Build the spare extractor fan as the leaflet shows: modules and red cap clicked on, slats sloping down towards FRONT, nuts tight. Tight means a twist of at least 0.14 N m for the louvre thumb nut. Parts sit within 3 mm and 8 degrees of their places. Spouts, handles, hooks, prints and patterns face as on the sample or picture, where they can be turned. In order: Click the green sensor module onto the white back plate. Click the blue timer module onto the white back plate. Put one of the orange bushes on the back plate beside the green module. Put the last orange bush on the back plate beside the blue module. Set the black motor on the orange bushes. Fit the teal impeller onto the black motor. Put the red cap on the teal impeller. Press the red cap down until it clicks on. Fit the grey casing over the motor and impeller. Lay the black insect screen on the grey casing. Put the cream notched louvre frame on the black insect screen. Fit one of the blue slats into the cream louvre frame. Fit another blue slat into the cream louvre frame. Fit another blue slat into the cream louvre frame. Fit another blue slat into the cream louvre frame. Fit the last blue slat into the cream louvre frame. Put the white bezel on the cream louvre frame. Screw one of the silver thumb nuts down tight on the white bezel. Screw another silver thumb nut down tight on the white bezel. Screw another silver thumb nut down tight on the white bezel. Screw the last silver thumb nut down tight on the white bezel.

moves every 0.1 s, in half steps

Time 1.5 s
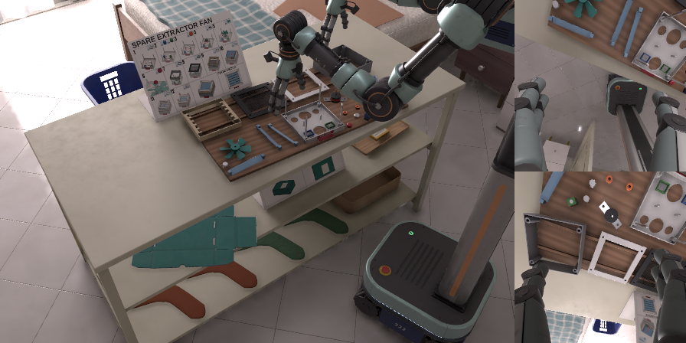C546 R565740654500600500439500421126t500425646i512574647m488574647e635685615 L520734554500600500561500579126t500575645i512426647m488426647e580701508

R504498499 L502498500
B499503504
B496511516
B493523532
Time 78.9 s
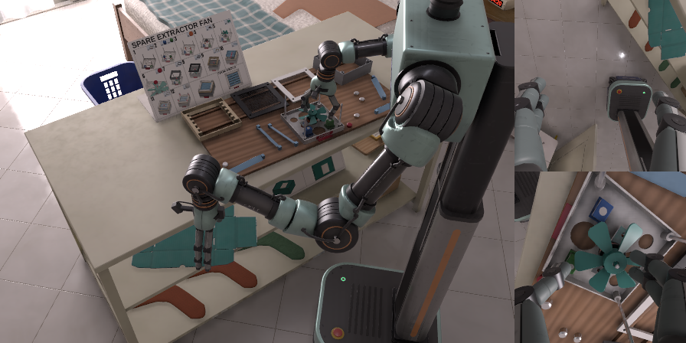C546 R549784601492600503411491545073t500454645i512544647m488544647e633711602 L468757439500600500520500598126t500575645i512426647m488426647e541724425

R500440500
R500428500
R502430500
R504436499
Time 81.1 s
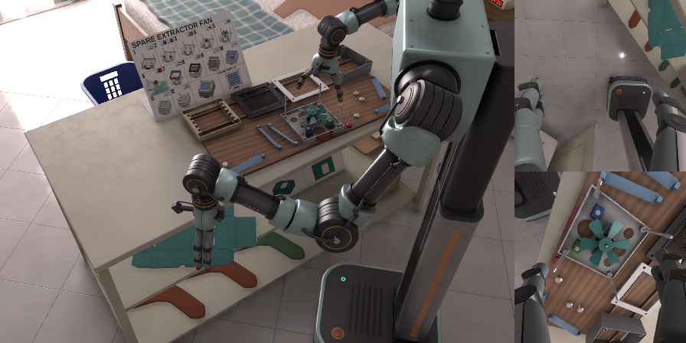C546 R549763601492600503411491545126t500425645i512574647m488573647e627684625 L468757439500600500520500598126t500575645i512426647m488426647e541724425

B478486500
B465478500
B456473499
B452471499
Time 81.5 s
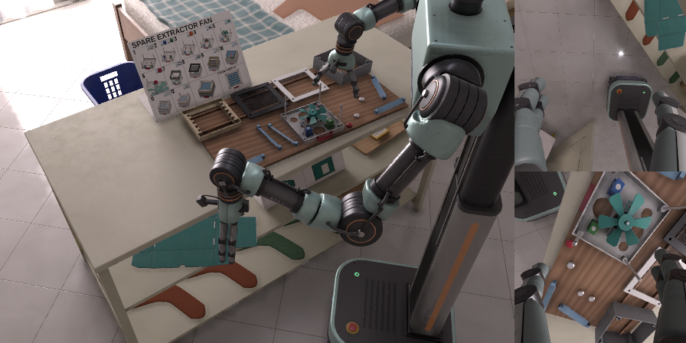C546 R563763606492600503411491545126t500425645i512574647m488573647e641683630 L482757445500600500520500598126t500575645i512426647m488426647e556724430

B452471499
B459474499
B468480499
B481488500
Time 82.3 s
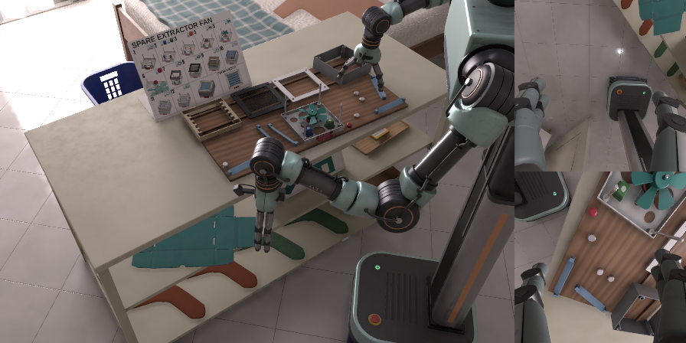C546 R585763614492600503411491545126t500425645i512574647m488573647e664685638 L503757453501600500520500598126t500575645i512426647m488426647e577724439

hold
R511498502
hold
hold
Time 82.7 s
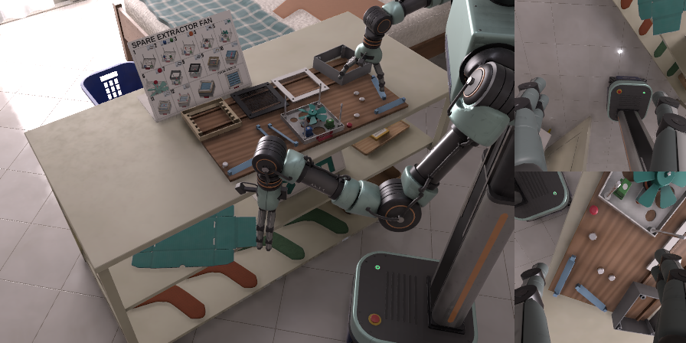C546 R587763615492600503411491545126t500425645i512574647m488573647e664684638 L504756454500600500520500598126t500575645i512426647m488426647e578724439

hold
hold
R501498496500494500500
R500500492500488500500
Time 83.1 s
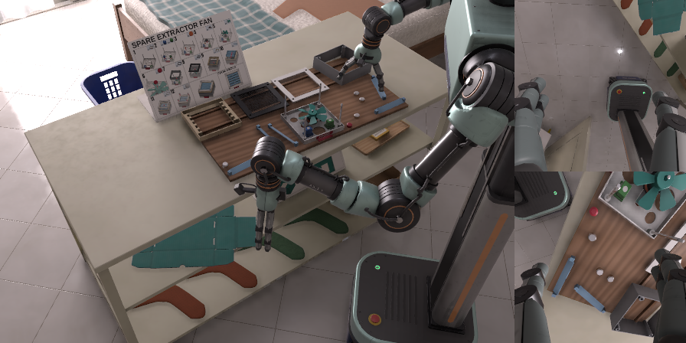C546 R586763615492600503411491544126t500425645i512574647m488573647e664684638 L504757453500600500520500598126t500575645i512426647m488426647e578724439

R497500488500480500500
R495502485502474502500
R494504483502466502500
R491504479502458500500
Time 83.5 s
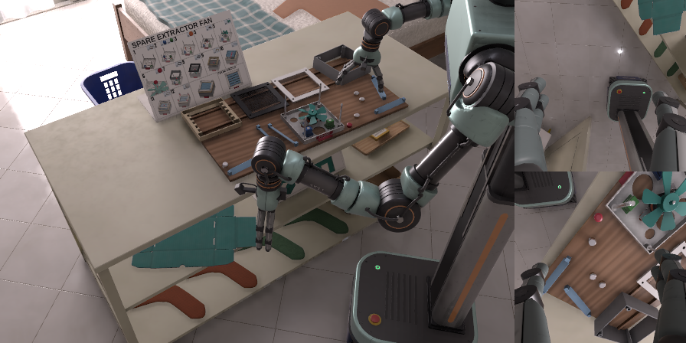C546 R584764611491600501403491522126t500425645i512574647m488573647e666694632 L504757453500600500520500598126t500575645i512426647m488426647e578724439

R491506477502454500500
R491508477502456500500
R491510479502456500500
R492512481502454500500
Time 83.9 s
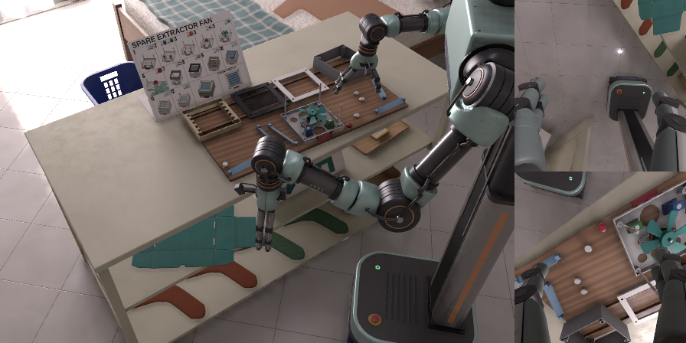C546 R582766607491600500401491488126t500425645i512574647m488573647e666707622 L504757453500600500520500598126t500575645i512426647m488426647e578724439

R492514481502454500500
R492514483502454500500
R494516483502454500500
R495518485502454500500
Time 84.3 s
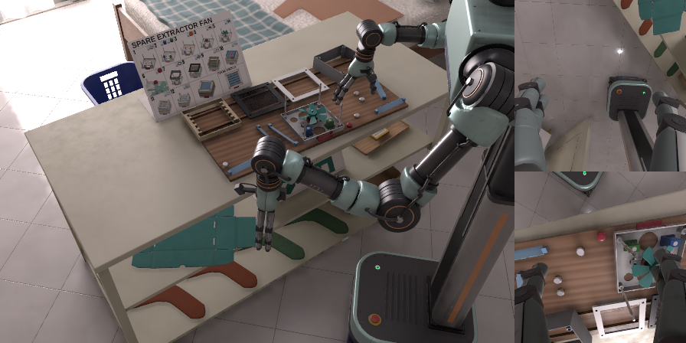C546 R580770603492600498411492455126t500425645i512574647m488573647e664716612 L504757453500600500520500598126t500575645i512426647m488426647e578724439

R495518487502456500500
R495520489502454500500
R496522491502454500500
R496522493502454500500t500505500i500496500m500496500
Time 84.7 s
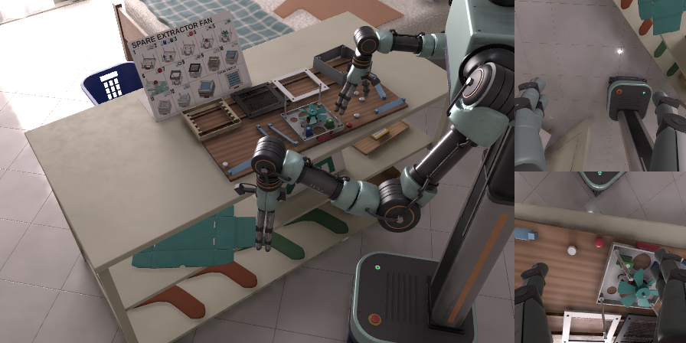C546 R579775601494600497431493428126t500425645i512574647m488573647e662722604 L504757453500600500520500598126t500575645i512426647m488426647e578724439

R499522494502456500500t500512500i500488500m500488500
R499522494502456500500t500512500
R499524496504454499500t500510499i500490499m500490499
R501524496504454499500t500507500i500490500m500490500
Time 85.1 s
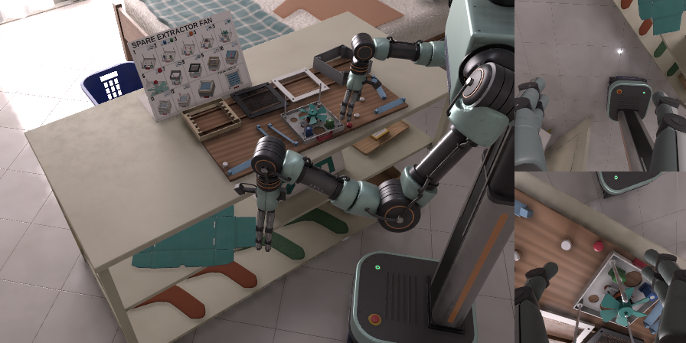C546 R578781600496600497460495409104t500439645i512560647m488560647e660726599 L504757453500600500520500598126t500575645i512426647m488426647e578724439

R502524498502454498500t500506500i500489500m500489500
R502522500502456498500t500505500i500488500m500488500
R502522500502456498500t500506500i500489500m500489499
R502522500504458499500t500507500i500489495m500489494
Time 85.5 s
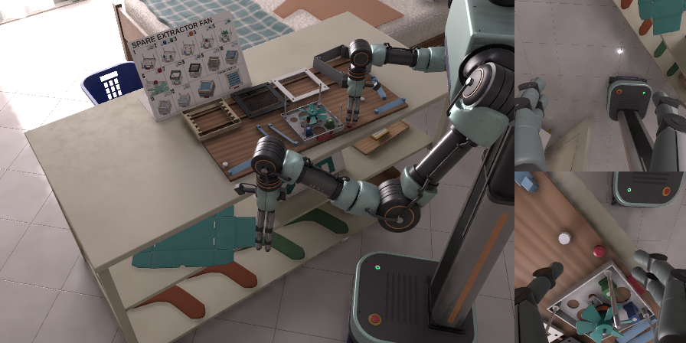C546 R578785600499600497488497401087t500445646i512549647m488548647e658728594 L504757453500600500520500598126t500575645i512426647m488426647e578724439

R500520500504464499500t500508500i500488490m500488489
R502516498502470500500t500509500i500487485m500487486
R502516500500478500500t500509496i500489488m500489489
R502520500500486498500t500509493i500490493m500489494
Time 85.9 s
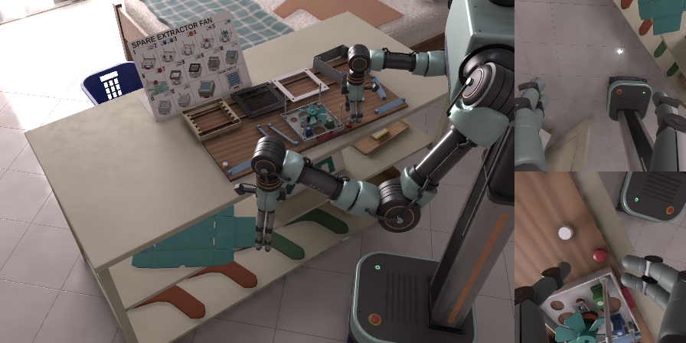C546 R578790600500600498511498401060t500455645i512532633m488532633e657729591 L504757453500600500520500598126t500575645i512426647m488426647e578724439

R500524500t500509489i500490497m500490497
R502528500t500512487i500494499m500494499
R504522499t500510491i500495500m500495500
R502514500t500508494i500496500m500497500
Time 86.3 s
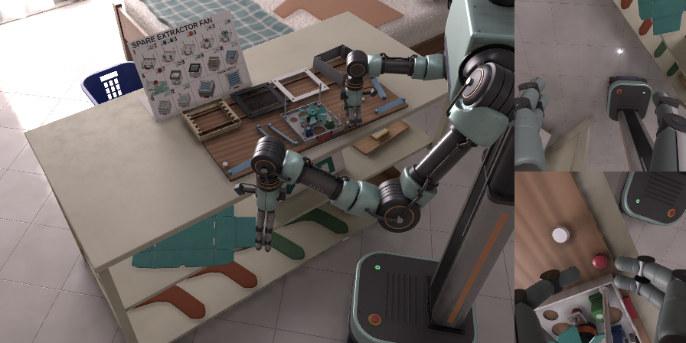C546 R578795600501600498513498401036t500470630i512523631m488523631e656730589 L504757453500600500520500598126t500575645i512426647m488426647e578724439

R502506500t500506498
Rt500506500
Rt500504500i500500499
Rt500505499i500499499m500498499
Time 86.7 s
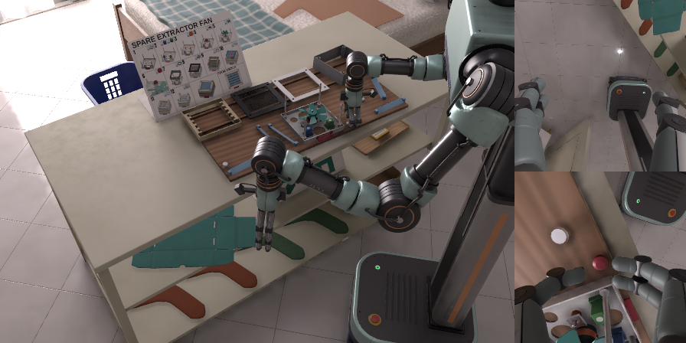C546 R578796600501600498513498401028t500476629i512521630m488521631e656730589 L504757453500600500520500598126t500575645i512426647m488426647e578724439

Rt500503500i500499500m500499500
R502504500502500502500t500501500m500498500
R502512502t500501501i500500501m500500501
R502520502500500502500
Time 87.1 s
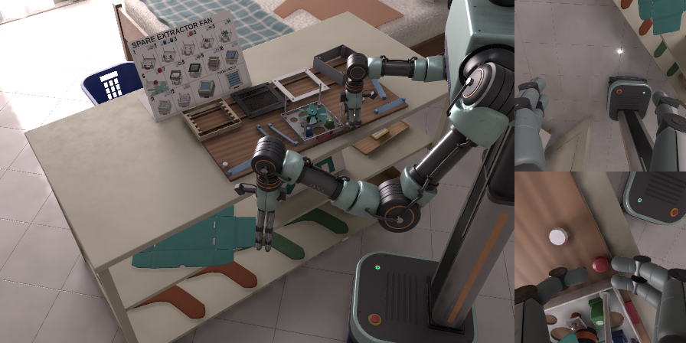C546 R578798600500600499513499401025t500478630i512520631m488520631e656730588 L504757453500600500520500598126t500575645i512426647m488426647e578724439

R502524502t500501500m500501500
R502520500
R502514500
hold
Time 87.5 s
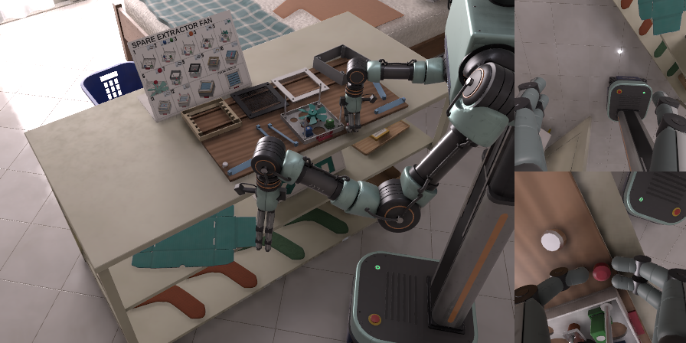C546 R578802600500600499513499401025t500479629i512520631m488520631e656731587 L504757453500600500520500598126t500575645i512426647m488426647e578724439

hold
Rt500504500i500496500m500496500
Rt500505500i500495500m500495500
Ri500495500m500495500
Rt500503500i500495500m500495500
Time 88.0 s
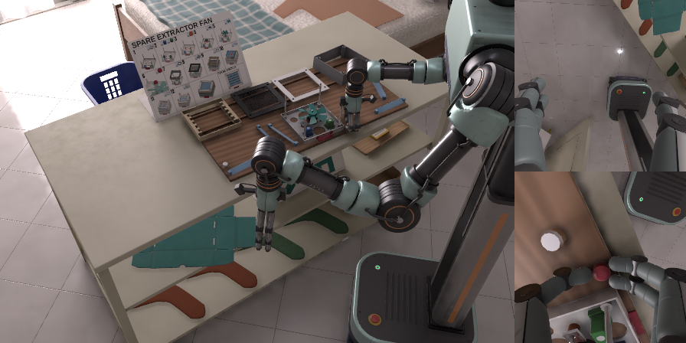C546 R578802600500600499513499401017t500483629i512517631m488516631e656731587 L504757453500600500520500598126t500575645i512426647m488426647e578724439

Rt500502500i500495500m500495500
Rt500502500i500495500m500495500
Rt500498500i500495500m500495500
Rt500500499i500499499m500499499
